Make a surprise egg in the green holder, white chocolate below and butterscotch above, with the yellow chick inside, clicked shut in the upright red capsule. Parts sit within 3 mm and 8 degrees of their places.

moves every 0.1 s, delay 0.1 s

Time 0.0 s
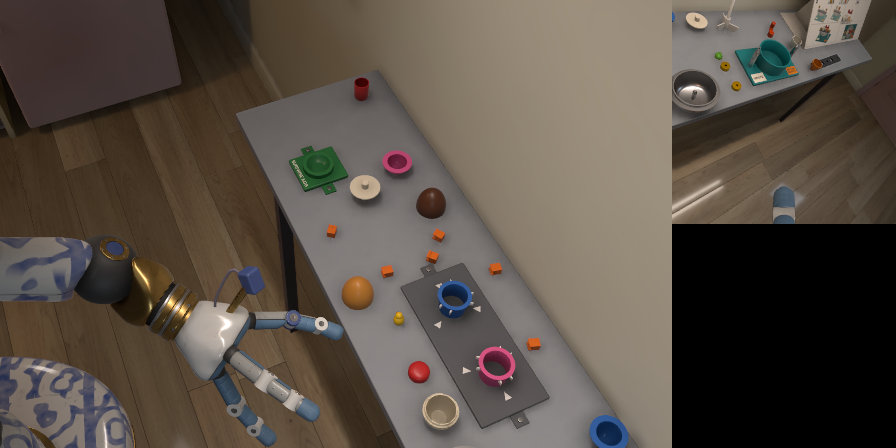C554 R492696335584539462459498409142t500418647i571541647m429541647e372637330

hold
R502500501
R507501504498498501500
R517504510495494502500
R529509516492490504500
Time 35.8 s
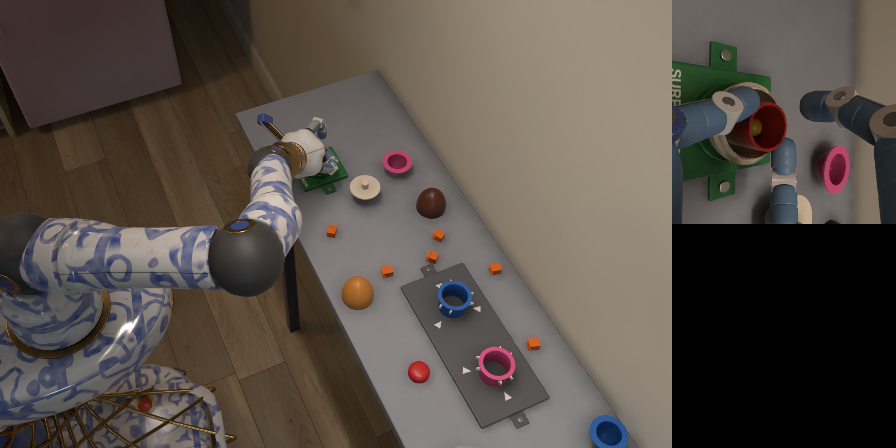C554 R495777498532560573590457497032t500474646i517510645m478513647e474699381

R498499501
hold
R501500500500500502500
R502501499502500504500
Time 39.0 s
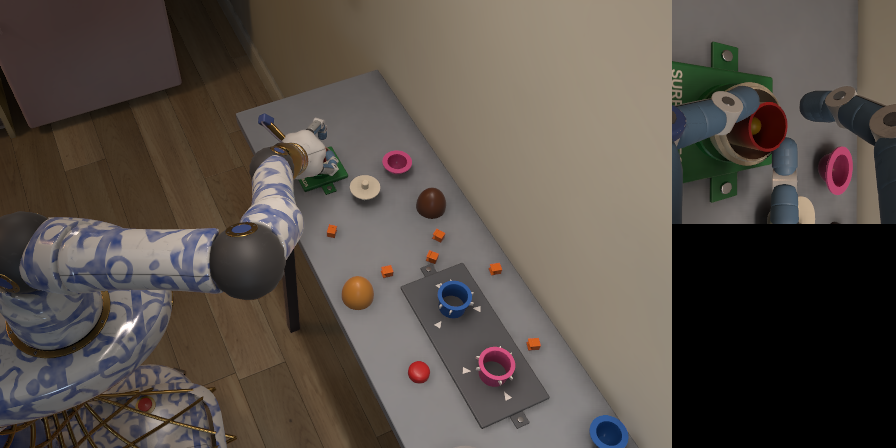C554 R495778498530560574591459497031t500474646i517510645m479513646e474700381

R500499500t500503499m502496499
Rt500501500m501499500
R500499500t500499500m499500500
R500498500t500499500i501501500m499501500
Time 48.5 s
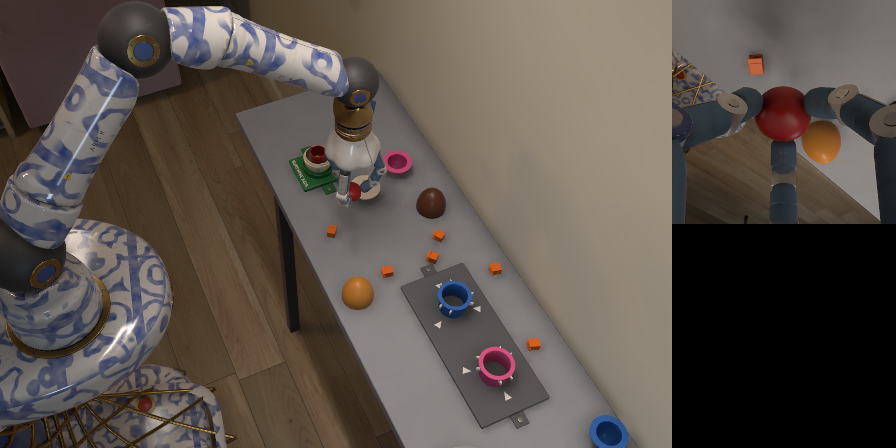C554 R508760461500600500568500427031t500476647i520511647m479512646e438663441

R482504545500491500500
R483505543501491501500
R483507542501491501500
R484509541500490500500
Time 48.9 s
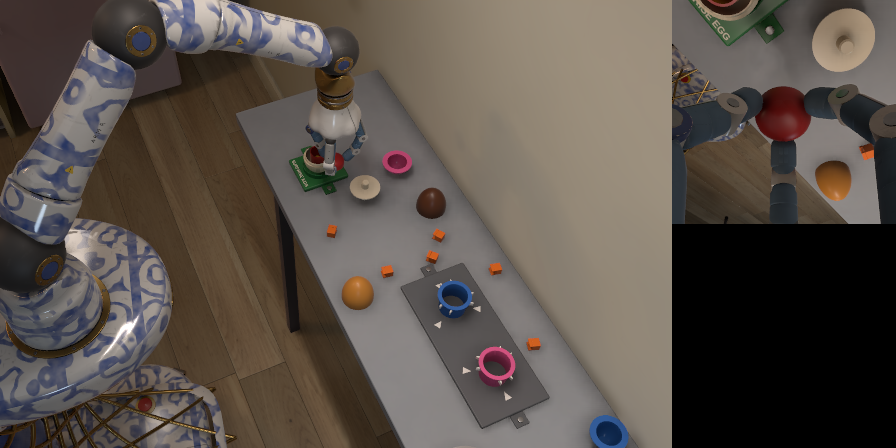C554 R501762479500600500577500436031t500476647i520511647m479512646e434666448

R485513538500490500500
R486518534501491500500
R490521525501492500500
R494520513501494500500
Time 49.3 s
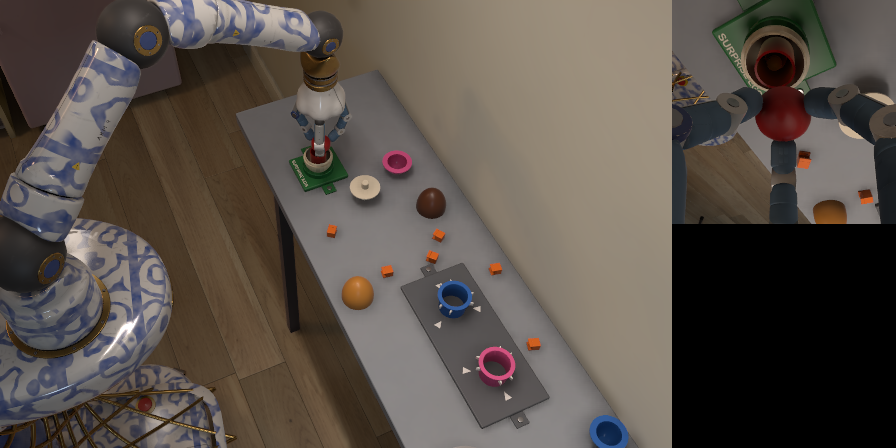C554 R495768495499600500585500448031t500476647i520511647m479512646e433672455

R498515505500496499500
hold
R500501500
hold
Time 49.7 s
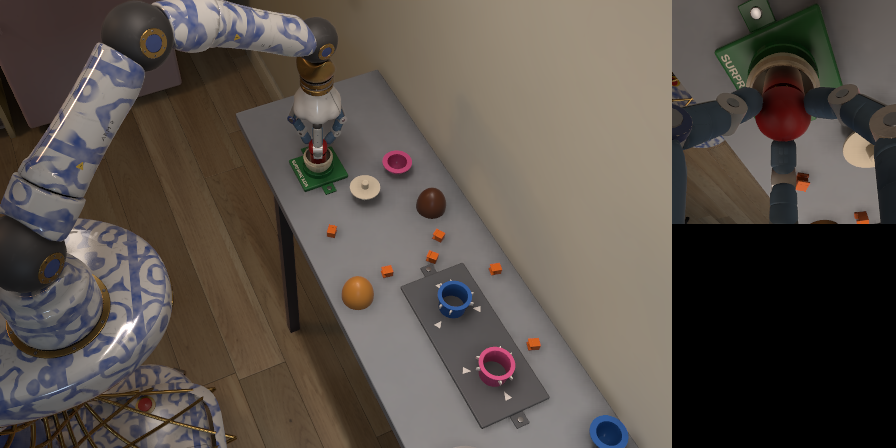C554 R494773497500600499588499452031t500476647i520511647m479512646e433676457

hold
hold
R500501502
R500503504
R500504502
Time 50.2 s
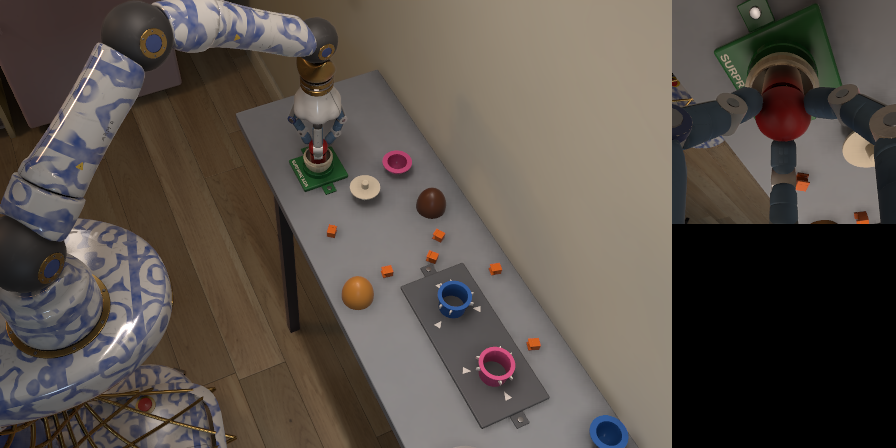C554 R494773497500600500588499452031t500476647i520511647m479512646e433676457

R500504499
R500503498
R499503498
R499503498
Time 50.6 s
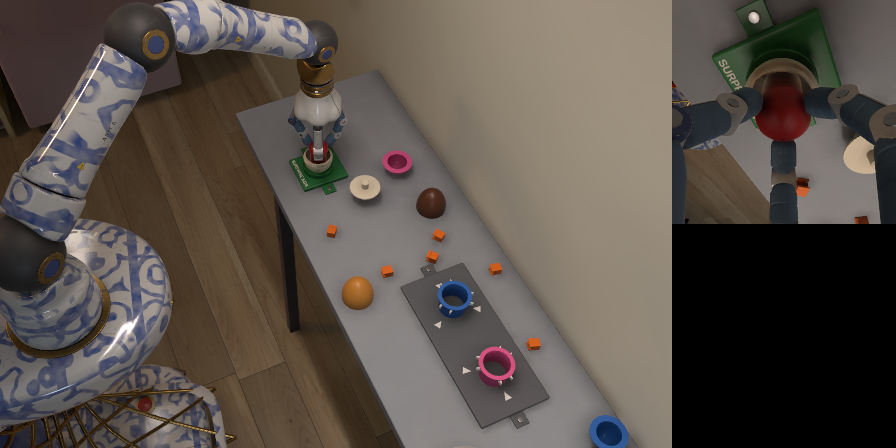C554 R494775498500600500588499452031t500476647i520511647m479512646e434677458

R500502498i496496498m504498499
R501502499
R500503500
hold
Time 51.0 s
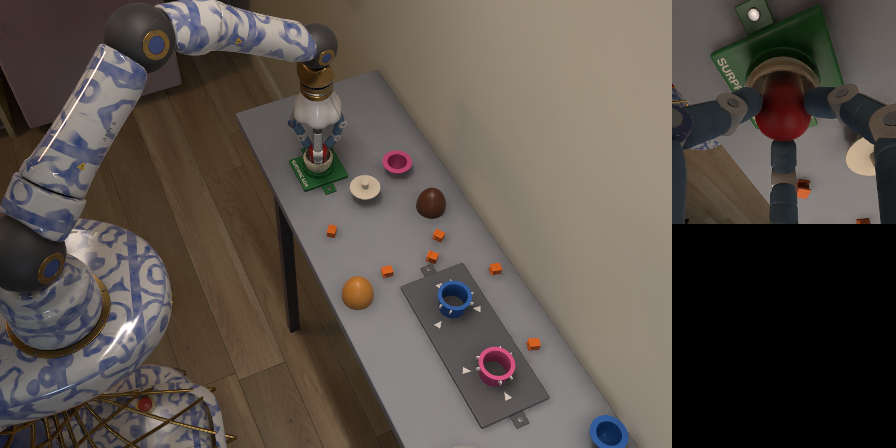C554 R494776497500600500588500452031t500476647i520511647m479512647e434677458

hold
hold
R500504500t500507497i491495496m508496497
R500508500t500511495i487493493m513493494
